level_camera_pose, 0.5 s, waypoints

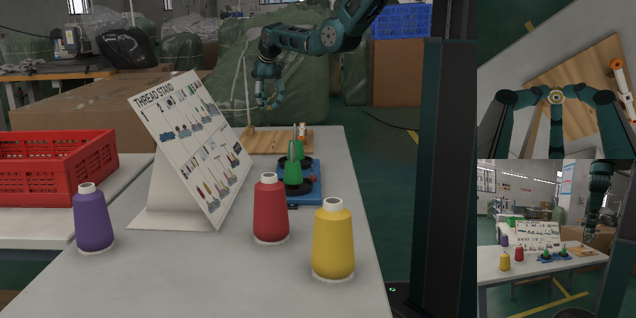R 80 306 1542, 0 100 0, 37 0 -93, 21, tips 0 -19 151, 16 9 151, -16 9 151. Base. Camera 1145, -2 30 95, 100 6 0
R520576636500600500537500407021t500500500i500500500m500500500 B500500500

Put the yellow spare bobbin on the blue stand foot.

R520546636500600500537500407007t500505498i492496497m508496497
